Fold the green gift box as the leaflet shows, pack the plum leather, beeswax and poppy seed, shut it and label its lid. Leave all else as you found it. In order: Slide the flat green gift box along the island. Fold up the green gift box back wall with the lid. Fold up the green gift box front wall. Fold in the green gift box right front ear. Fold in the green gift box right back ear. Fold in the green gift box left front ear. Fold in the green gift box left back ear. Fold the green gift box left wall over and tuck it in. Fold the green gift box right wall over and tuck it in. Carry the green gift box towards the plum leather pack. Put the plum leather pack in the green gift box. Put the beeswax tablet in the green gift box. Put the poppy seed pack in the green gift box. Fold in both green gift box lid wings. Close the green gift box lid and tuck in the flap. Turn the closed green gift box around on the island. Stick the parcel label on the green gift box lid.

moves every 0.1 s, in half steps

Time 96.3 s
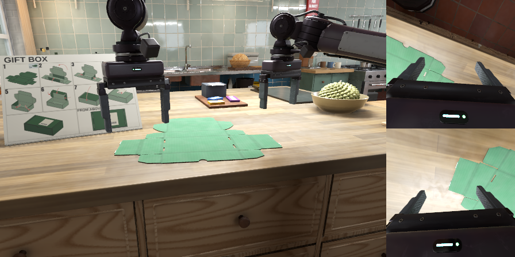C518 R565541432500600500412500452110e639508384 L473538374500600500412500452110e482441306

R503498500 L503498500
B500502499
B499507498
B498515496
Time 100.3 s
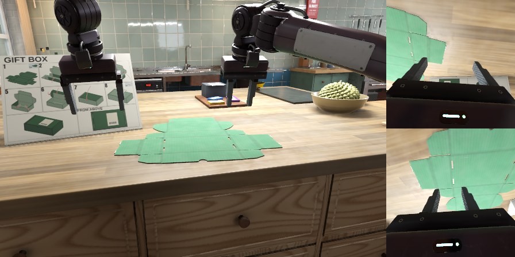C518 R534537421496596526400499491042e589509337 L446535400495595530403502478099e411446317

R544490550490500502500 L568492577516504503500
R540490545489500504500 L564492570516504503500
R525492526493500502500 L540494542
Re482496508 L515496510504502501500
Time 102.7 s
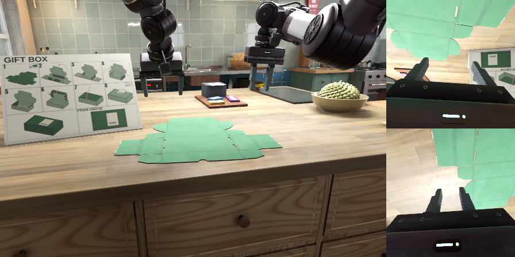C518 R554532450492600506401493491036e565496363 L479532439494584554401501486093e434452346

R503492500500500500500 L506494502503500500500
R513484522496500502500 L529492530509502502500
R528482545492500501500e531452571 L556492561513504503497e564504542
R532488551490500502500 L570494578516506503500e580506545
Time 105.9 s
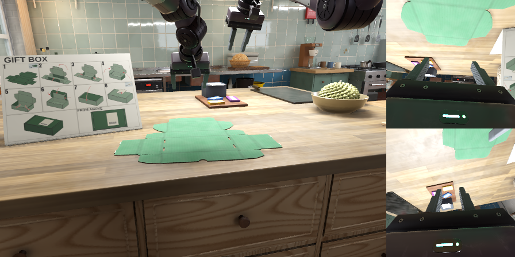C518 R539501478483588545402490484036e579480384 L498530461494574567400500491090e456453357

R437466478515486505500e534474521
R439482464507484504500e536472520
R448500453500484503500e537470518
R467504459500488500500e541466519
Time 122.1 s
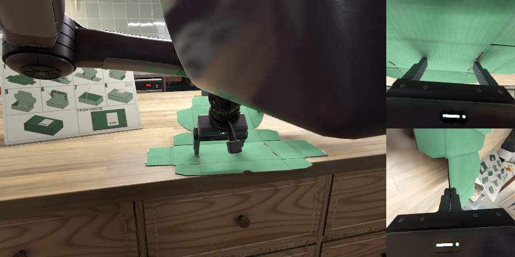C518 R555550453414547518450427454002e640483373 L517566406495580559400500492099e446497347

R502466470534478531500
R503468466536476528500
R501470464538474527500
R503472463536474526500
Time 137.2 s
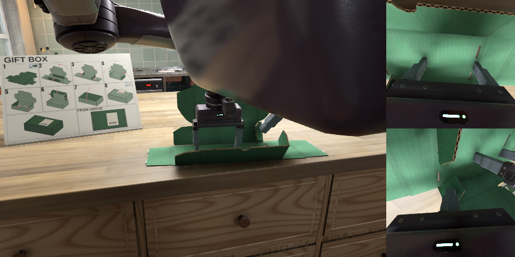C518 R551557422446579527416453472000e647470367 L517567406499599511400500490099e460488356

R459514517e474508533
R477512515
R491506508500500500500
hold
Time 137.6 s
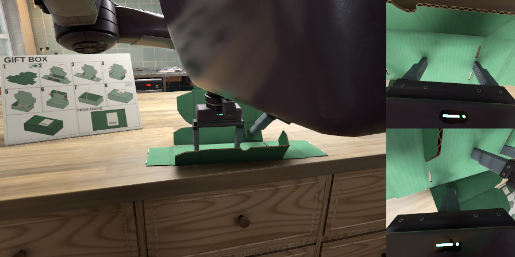C518 R545560425445578530417453470000e642471373 L517567406499599511400500490099e460488356

hold
hold
hold
R514488493491500495500
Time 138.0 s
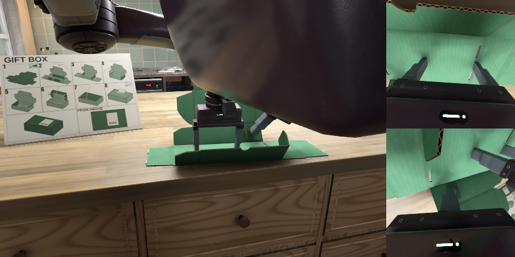C518 R546560425446579529417453471000e642471372 L517567406499599511400500490099e460488356

R533478486484502491500
R552480489483504486500
R565490492487502478500
R560494485498478475500
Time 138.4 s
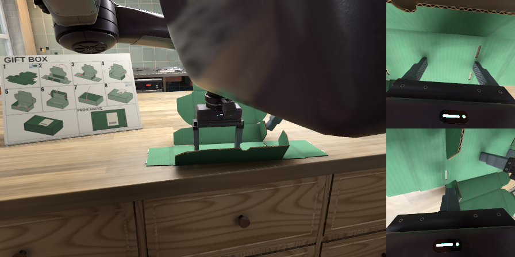C518 R556556423454586522412459477000e645468369 L517567406499599511400500490099e460488356

R547494472506452474500
R531494461511438475500
R515492455511436475500
R494488458511436475500e484486525
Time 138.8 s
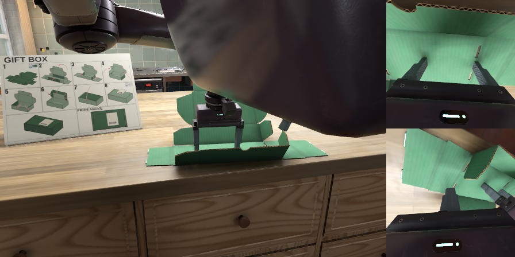C518 R563554414466593510427480435000e646466368 L517567406499599511400500490099e460488356

R476486466511434478500e468484541
R463490482511434481500e456484549
R457498492509434484523
R453502497508432488500
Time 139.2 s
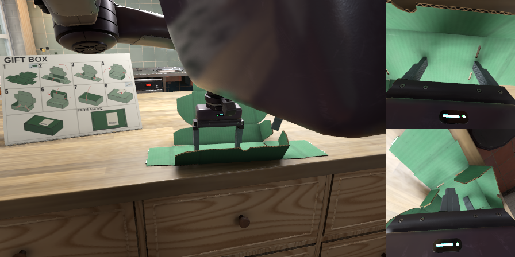C518 R555553411475597503467494406000e638463378 L517567406499599511400500490099e460488356

R452508498508434491540
R459520496506442492540
R470530495505454497540
R481538497503474500540
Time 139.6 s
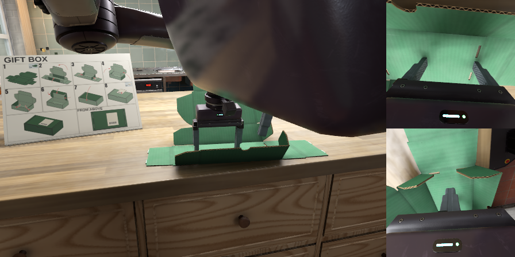C518 R547558410479598498506499400000e627463386 L517567406499599511400500490099e460488356

R494540498501490498540e483508514
R500536500500498500540
R499532502502500501540
R500528500502500501540
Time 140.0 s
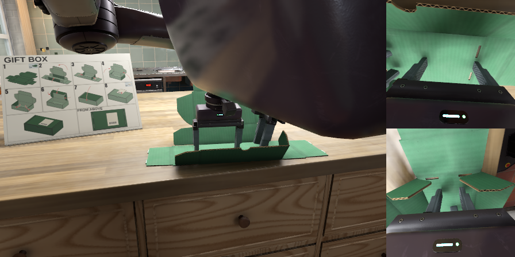C518 R547566410479598498509500400044e624466388 L517567406499599511400500490099e460488356

R500522500500498500540
R500518500500498500529
R498520499
R498524496498498499500
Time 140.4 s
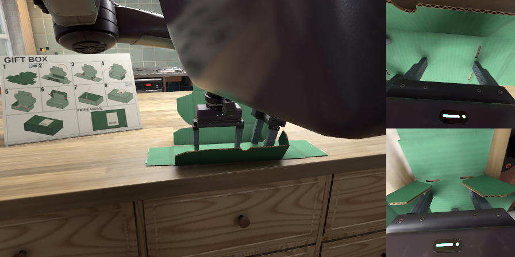C518 R547567410479598498510500400079e624467388 L517567406499599512400500490099e460488356

R500524494
hold
hold
L498512493495502496460e493496499
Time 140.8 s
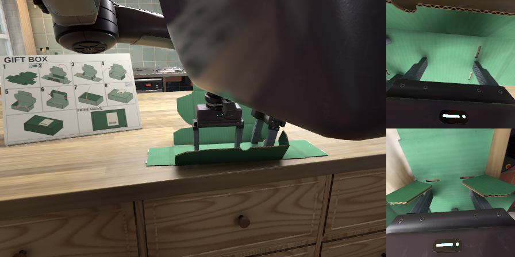C518 R547567410480598498510500400079e623467389 L517567406499599512401500490099e460488356

L494496492495502493460e482482500
L480476493498502490460e460464497
L461458493498500487500e443450493
L434458491498500487460e422442481
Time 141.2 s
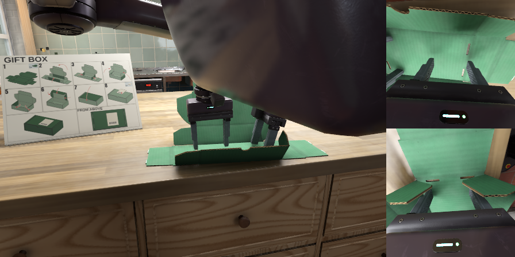C518 R547567410479598498510500400079e624467389 L513562405505599509401506491070e452481356

R500524494 L412468486496500489460e412460464
L402484477496500489460e409486449
L404498468498500487460e413496442
L417508453496502489468e420504434
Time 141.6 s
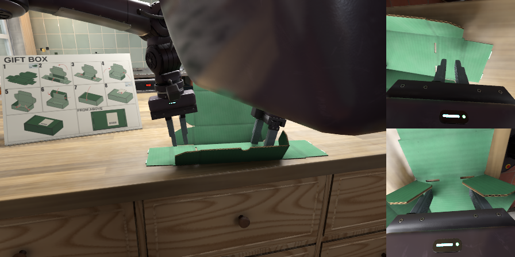C518 R547567410480598498510500400079e624466389 L491559399515599507402515491011e432475345

L434508441496502489500
L463510423496500489500
L490510413496500489500
L505512423496500489500
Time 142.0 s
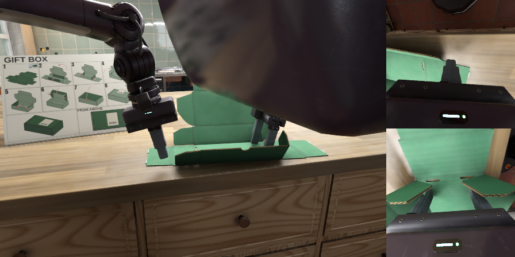C518 R547567410480598498510500400079e624466389 L484560384522597505403522491000e418478330

L517512443496500489500
L543514468496500489500
L561512494498500490500e517514523
L542504531499500492500e524506534
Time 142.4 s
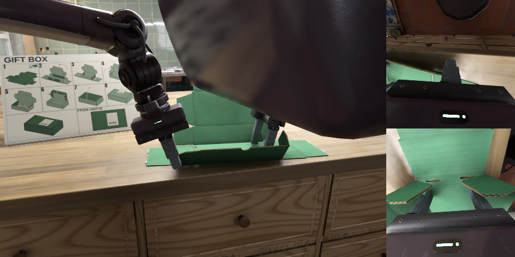C518 R547567410480598498510500400079e623467389 L493563376530595504405530490000e418481327

L512492560500500494500e522498532
L508478567501500490500e521492531
L523472562502500486500
L546474547503500481500
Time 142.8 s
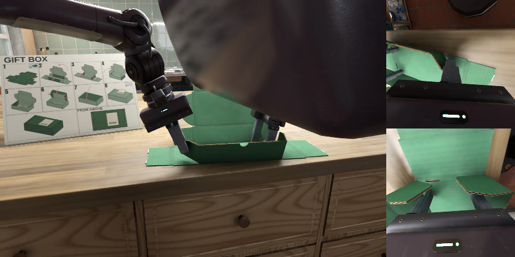C518 R547567410480598498510500400079e623467389 L498558391538592504408539490000e422480334

L562482532503500479500
L566496509503500481500
L563506494502500486500
L546512484
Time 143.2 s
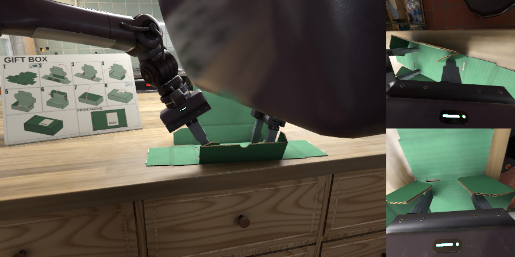C518 R547567410480598498510500401079e623467389 L511558392549587505414550491000e426485337

L524514484
L509508489501500498500
L502504494
L498502499
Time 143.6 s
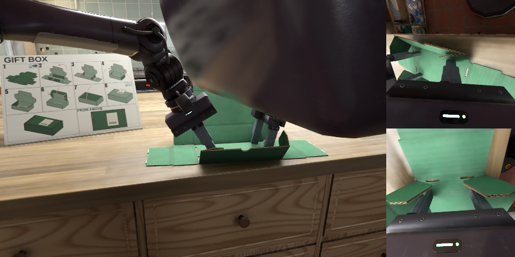C518 R547567410480598498510500401079e623467389 L514559390550586505414550491000e426487336

hold
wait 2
L497502500
L496502502
hold
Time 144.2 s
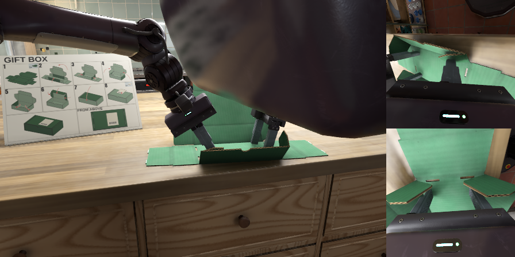C518 R547567410480598498510500401079e623467389 L513559391550586505414550491000e426487336

hold
hold
L487492510
L472484521
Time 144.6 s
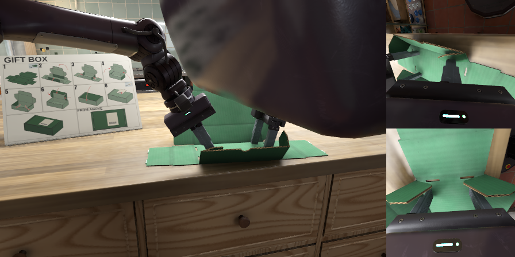C518 R547567410480598498510500401079e623467389 L512559391550587505414550491000e426486336

L455478528
L443480530e488474498
L441502544500500497500
L442526558500500494500
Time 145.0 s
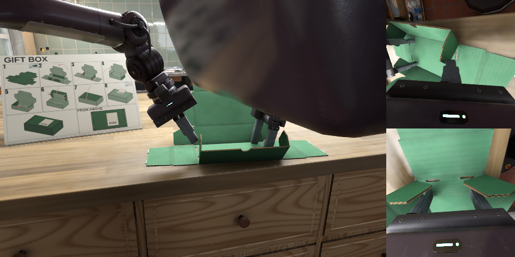C518 R547567410480598498510500401079e623467389 L501556399551586505414551491000e424482336

L440534564500500494500
L433530569501500493500
L433522569501498493500
L440514570501498493500
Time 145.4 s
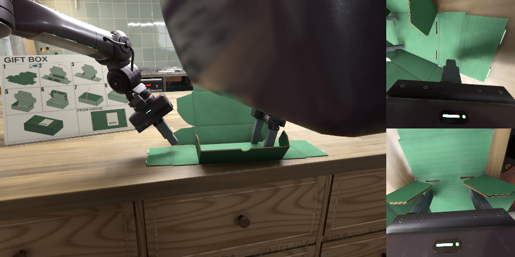C518 R547567410480598498510500401079e624466389 L487563414555583505417556491000e430483341

L463508577501500493500
L489504577502500494500e590482567
L523500554504500495500
L543498521508498497500
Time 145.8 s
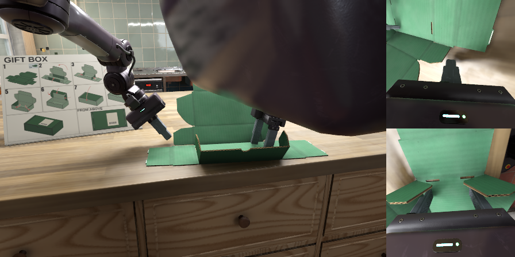C518 R547567410480598498510500401079e624466389 L484563429560580506420560492000e445480353

L537498481513498500500
L519490456516500506500e423532439
L515480452521500510500e427534432
L531472461526498512500e440524438
